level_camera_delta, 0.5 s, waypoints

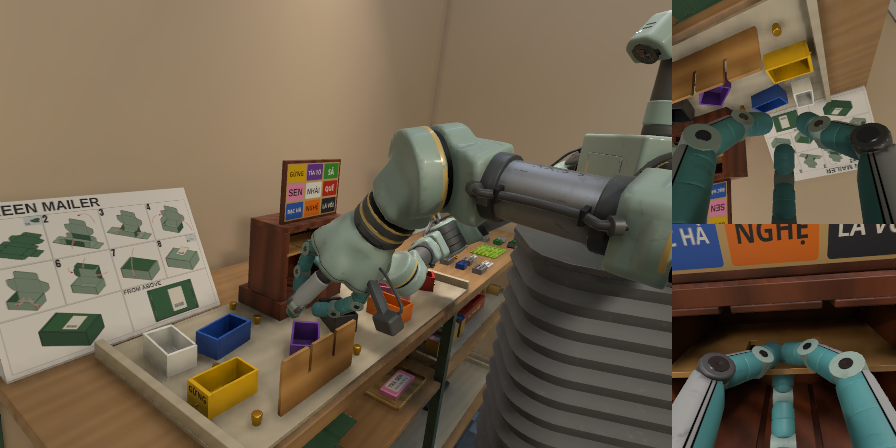R -28 292 944, -82 -1 57, 46 56 69, 3, tips 0 -9 147, 7 1 145, -12 6 147. L -17 219 477, -46 78 43, -52 16 -84, 23, tips 0 20 147, 17 -10 146, -17 -10 146. Base. Camera 456, 2 24 97, 100 -9 0

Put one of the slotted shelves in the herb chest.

R505501497500500500515t500491500i507506501m495503500 L515537575443588522501t500500500i500500500m500500500 B500500500
